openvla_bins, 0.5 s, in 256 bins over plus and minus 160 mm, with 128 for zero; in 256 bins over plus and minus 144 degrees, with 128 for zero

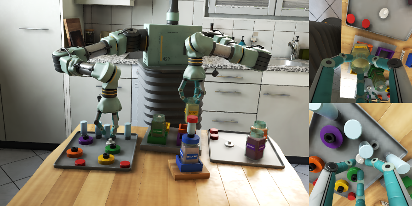R -181 116 1238, -4 96 28, 100 1 9, 26, tips 0 -21 146, 18 10 146, -18 10 146. L 164 -14 1313, -3 96 28, 60 24 -77, 41, tips 0 28 145, 25 -14 145, -25 -14 145. Base. Camera 525, 4 -96 -28

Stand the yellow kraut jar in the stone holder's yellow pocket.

128 128 128 128 128 128 47 128 128 128 128 128 128 128 128 128 55 124 128 128 136 130 46 128 128 128 128 128 128 128 128 128 128 128 128
